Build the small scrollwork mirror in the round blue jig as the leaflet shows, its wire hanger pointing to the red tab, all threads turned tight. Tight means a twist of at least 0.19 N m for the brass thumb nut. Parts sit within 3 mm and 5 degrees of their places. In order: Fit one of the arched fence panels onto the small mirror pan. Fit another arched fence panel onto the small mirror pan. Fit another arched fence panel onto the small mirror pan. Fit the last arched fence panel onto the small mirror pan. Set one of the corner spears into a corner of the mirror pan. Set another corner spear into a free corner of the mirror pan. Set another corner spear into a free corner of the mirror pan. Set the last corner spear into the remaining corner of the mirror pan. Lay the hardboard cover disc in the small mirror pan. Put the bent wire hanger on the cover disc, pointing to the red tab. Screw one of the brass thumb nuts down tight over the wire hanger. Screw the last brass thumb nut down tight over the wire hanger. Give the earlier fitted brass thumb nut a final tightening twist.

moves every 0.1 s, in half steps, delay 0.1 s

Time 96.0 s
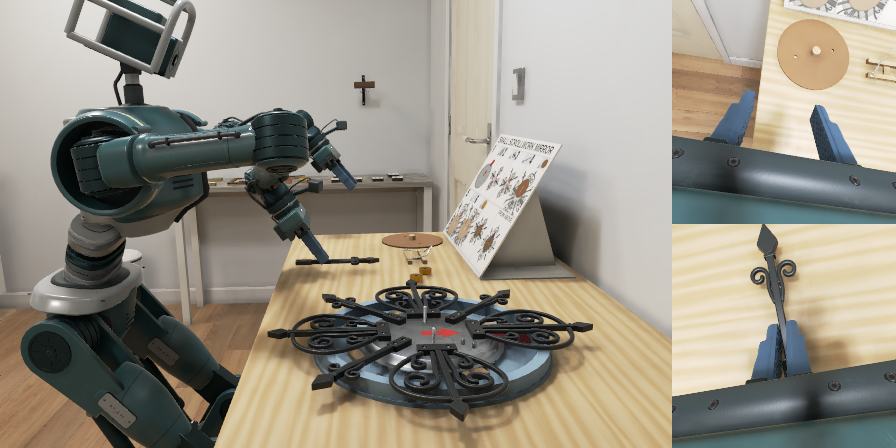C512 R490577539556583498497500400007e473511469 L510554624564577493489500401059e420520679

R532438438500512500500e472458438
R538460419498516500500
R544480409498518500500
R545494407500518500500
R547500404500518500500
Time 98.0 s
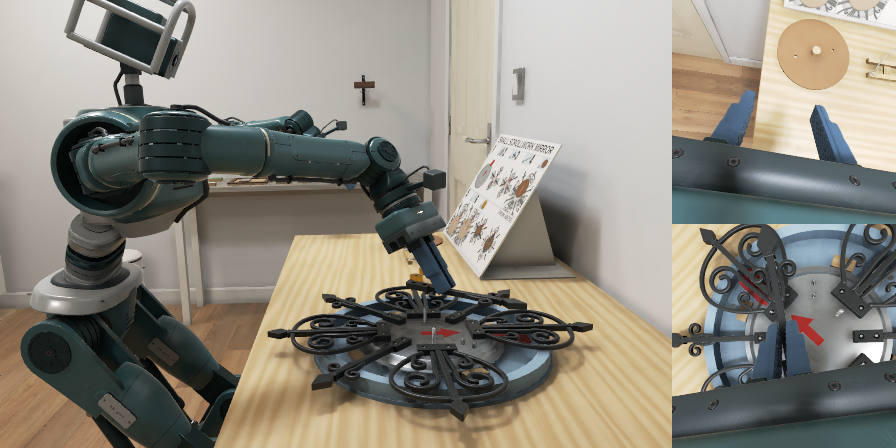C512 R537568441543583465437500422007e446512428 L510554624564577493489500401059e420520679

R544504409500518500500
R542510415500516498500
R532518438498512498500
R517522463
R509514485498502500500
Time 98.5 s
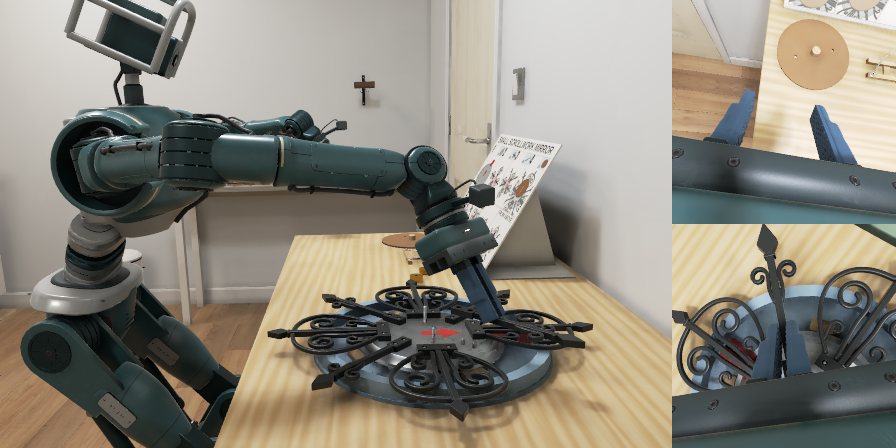C512 R546571422538583460428500431007e451515432 L510554624564577493489500401059e420520679

R502504496500502500500
hold
R500500500
R500502500
R500514502
R500526500
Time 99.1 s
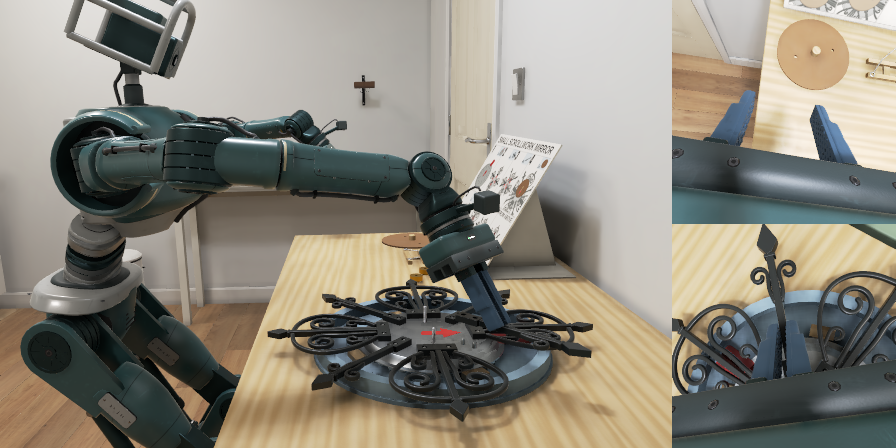C512 R546572421538583460427500431007e451516432 L510554624564577493489500401059e420520679

R500532500
R500530500
R500524500
R500518500
R500510500
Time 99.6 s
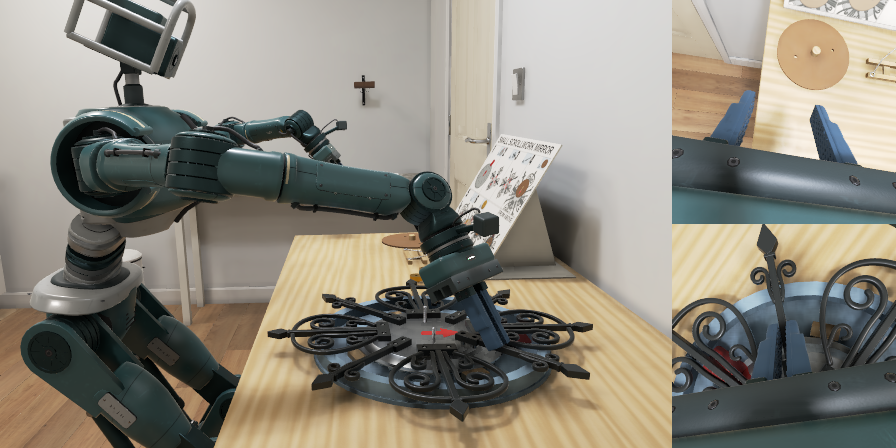C512 R546580421538583460427500431007e452519432 L510554624564577493489500401059e420520679

hold
hold
R500502502500500500510
R500502502500500500508
R500502500
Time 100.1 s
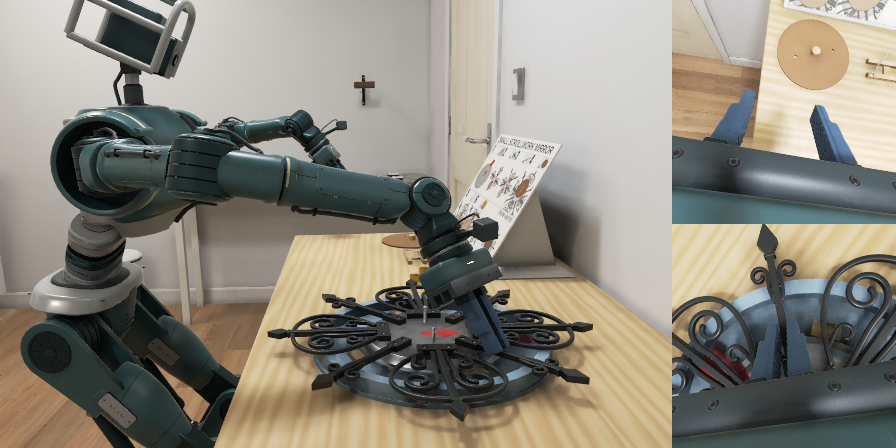C512 R546581421538583460427500431015e452519432 L510554624564577493489500401059e420520679

hold
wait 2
R500474500 L515508489500498502473
R498450502500498500500 L532516478
R483438517500488500500 L550526468500496504500
R464438535498478498500e451468463 L561532460500494504500
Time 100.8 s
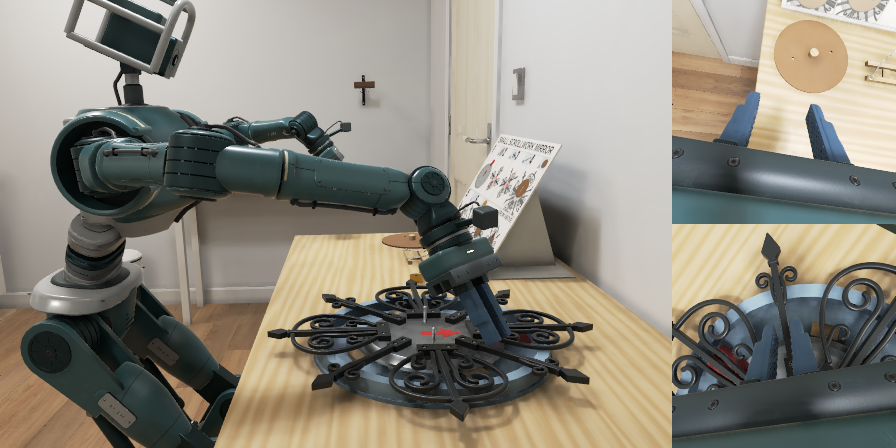C512 R545574422539583460429500430015e449516430 L515556621563577493490500401040e429520676

R451448550498468496500e439474456 L569538451500494504500
R444468556498464498500 L569540453500494504500
R440478558498464498500 L567544455500494504500
R440478560498462496500 L559546460500494504500
R440480560498462496500 L538544473
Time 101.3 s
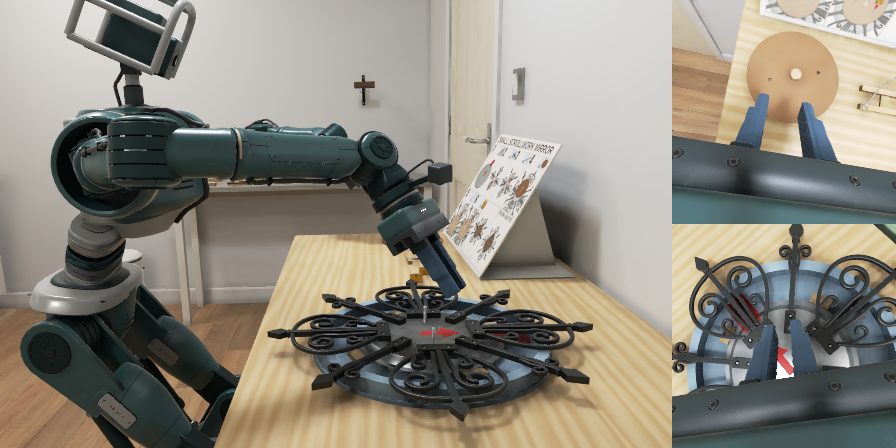C512 R530562438554580474457500410015e432513419 L534569607559581497496500400032e450523664

R440480560500462496500 L519538487
R440480560500462498500 L508522495500500500500
R440480560500462498500 L502506500
R440480560500464496500
R442482558500464496500
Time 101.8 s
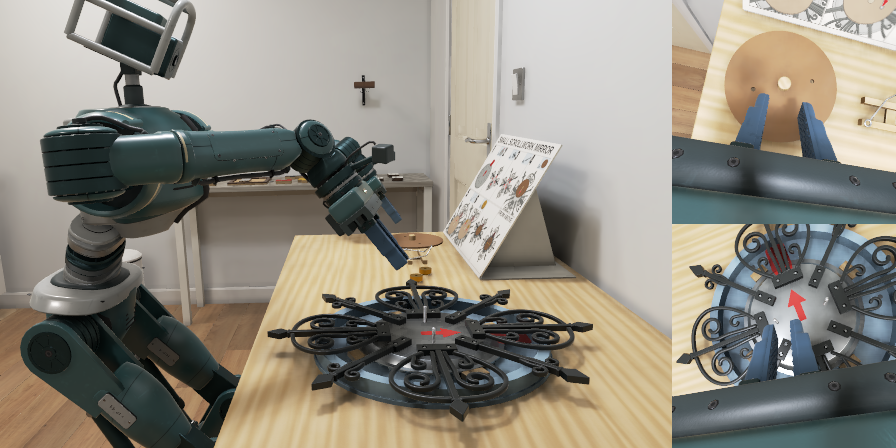C512 R515557452562578492487500401015e418516414 L537574606559581498496500400032e453525661

R453486549500470498500
R466490534502478498500
R481496517
hold
R500500502
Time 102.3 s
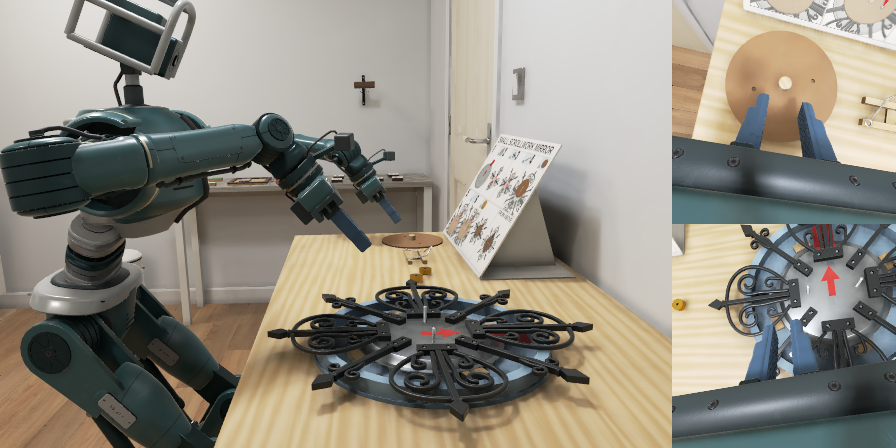C512 R505554462564577504506500400015e412518412 L537574606559581498496500400032e453525662

hold
L502502500
L516510499
L530522498e519504483
L542534497e523506478
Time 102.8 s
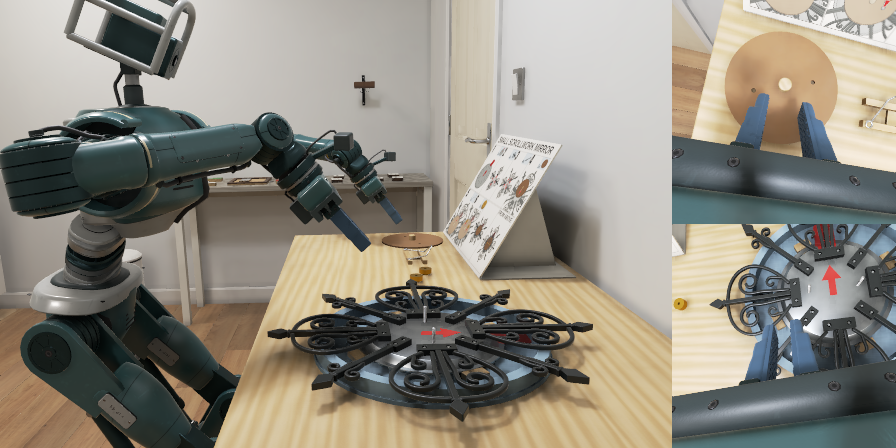C512 R505554462564577504506500400015e412518412 L539576606559581498496500400032e455526660

L546538497
L536538499
L522530500
L508518499
L502508500
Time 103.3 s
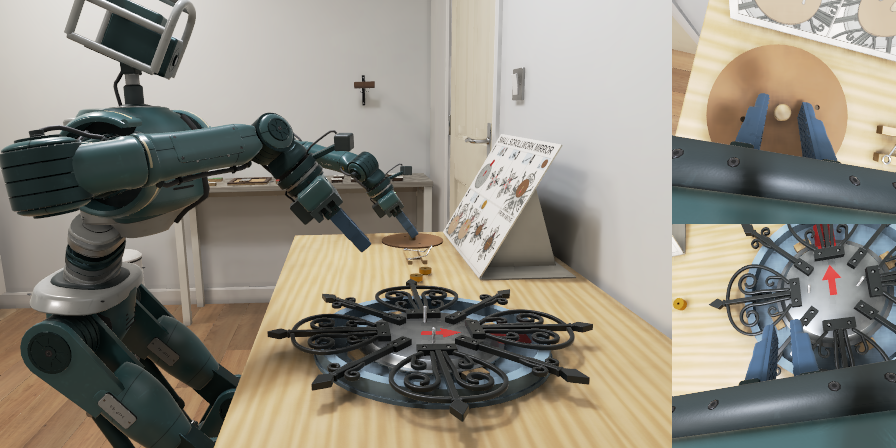C512 R505554462564577504506500400015e412518412 L548585605559581498496500400032e459529655

hold
hold
L500500500500500500468
hold
hold
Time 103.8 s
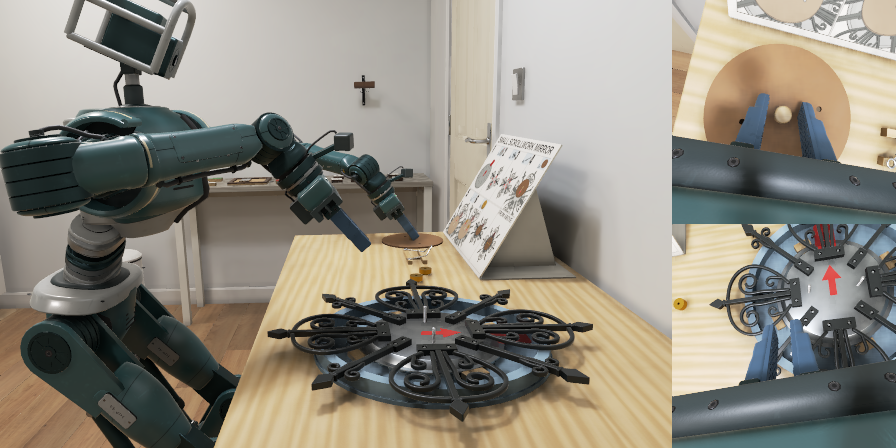C512 R505554462564577504506500400015e412518412 L548585605559581498496500400023e459529655

hold
hold
hold
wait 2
L498480498
L498458494500498500500
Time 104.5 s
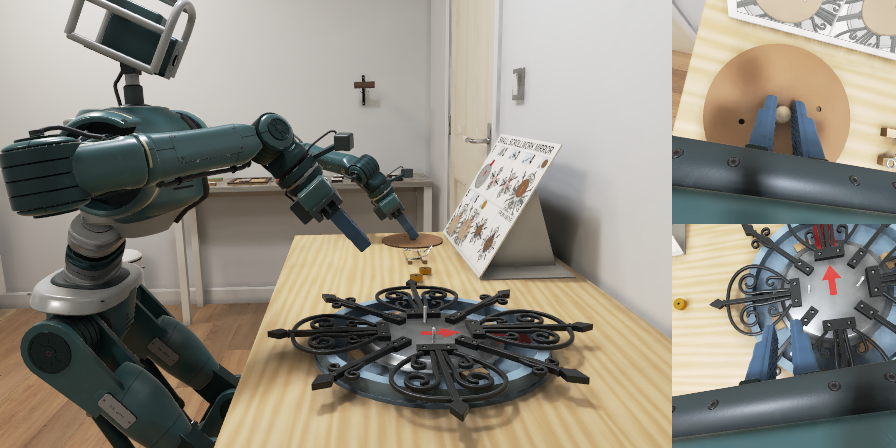C512 R505554462564577504506500400015e412518412 L548584605559581498496500400016e459529655

L491436485500496500500
L482426469500494500500
L470436450500490500500
L463454434500486500500
L459476427500484500500e529478462
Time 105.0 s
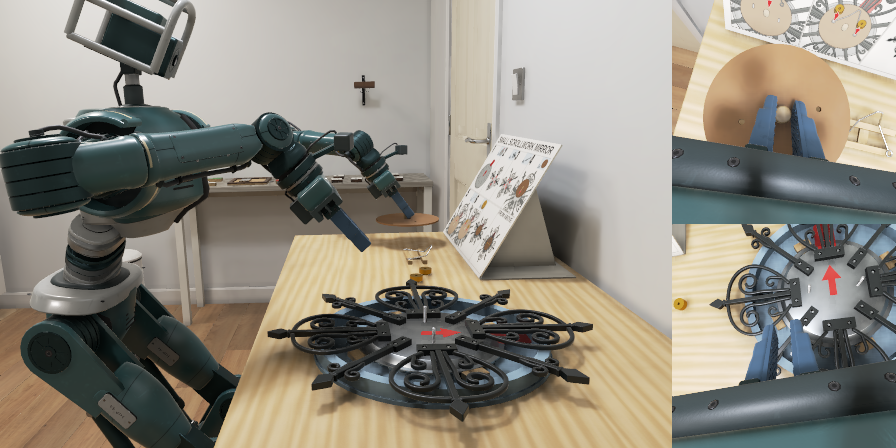C512 R505554462564577504506500400015e412518412 L542568595559581502504500400016e462523652

L459490427500484500500e533486456
L466498440500488500500e526496464
L475500458500492500500
L486502479
L496502494500498500500
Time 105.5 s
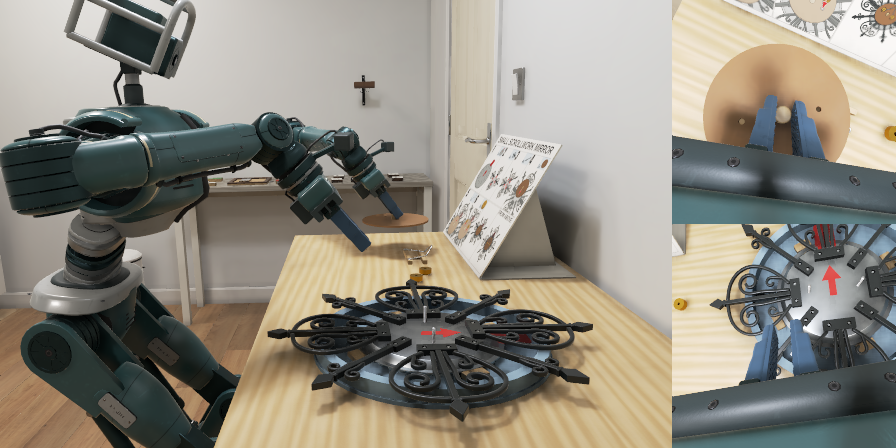C512 R505554462564577504506500400015e412517412 L534566581559581508514500401016e468521644

L500500500
hold
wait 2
B500498498
B500493492
B501486483
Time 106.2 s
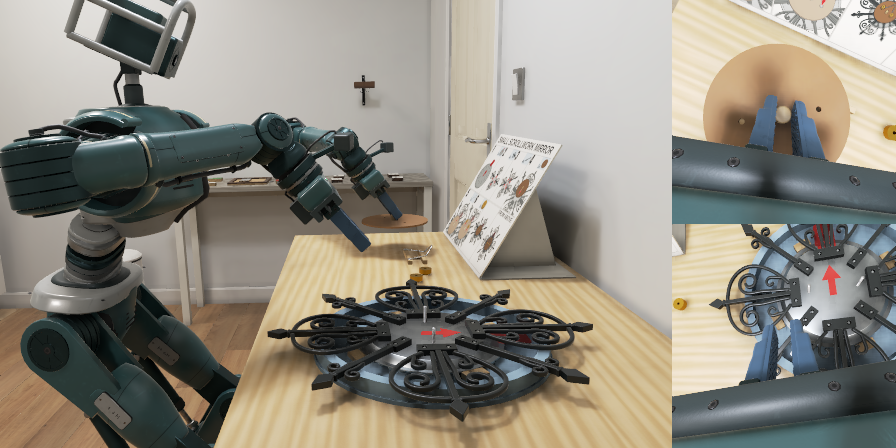C512 R505554461564577504506500400015e410517411 L534567580559581508514500401016e469521642

B502479475
B502474469
B501470464
B501468461
B501467460
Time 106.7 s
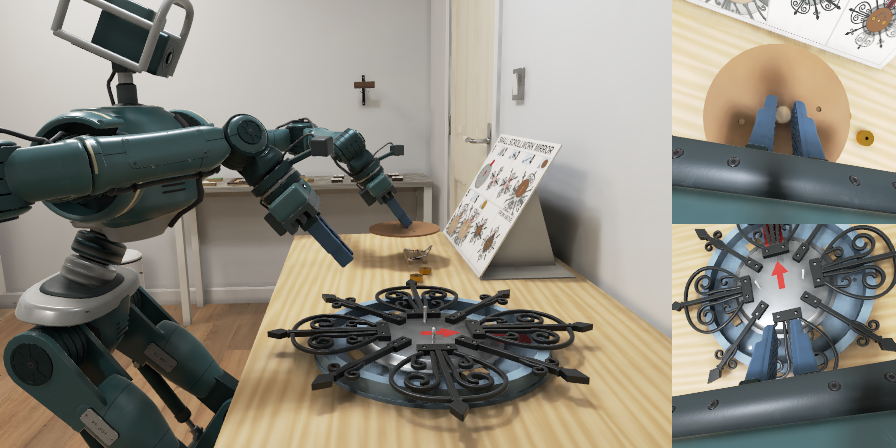C512 R495554435564577497495500400015e394517395 L537567550559581502503500400016e480521617

B502468461
B502471465
B501476470
B501482477
B501488486
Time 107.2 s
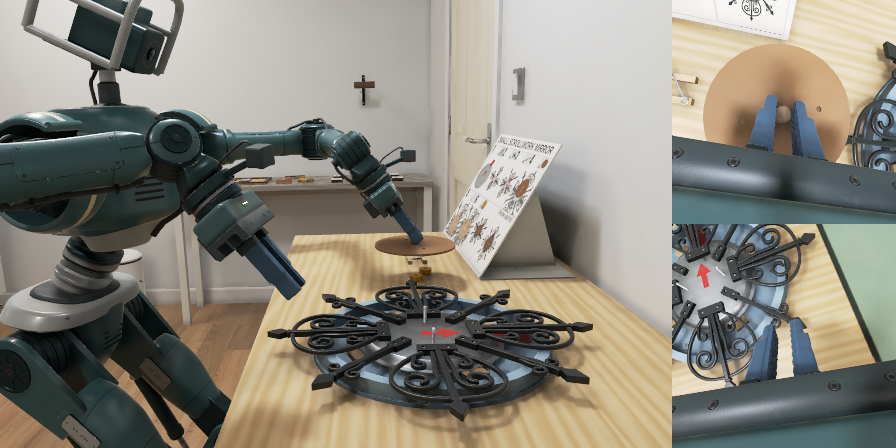C512 R479554406563577489482501402015e375518381 L536567514559581494490500401016e488521590

B500495494
B501496494
B505490486
B508482476
B510475468
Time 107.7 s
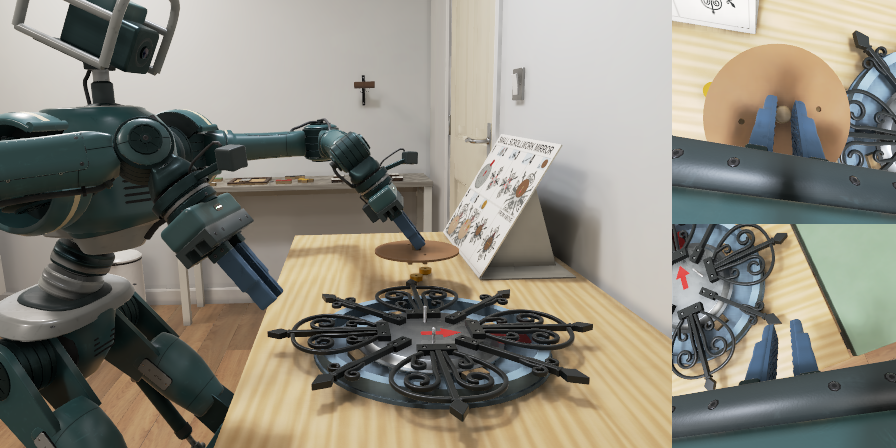C512 R474554397562577485477500403015e369517376 L536566503559580491485499401016e492521579

B512470462
B513468459
B514467457
B513468458
B512472463
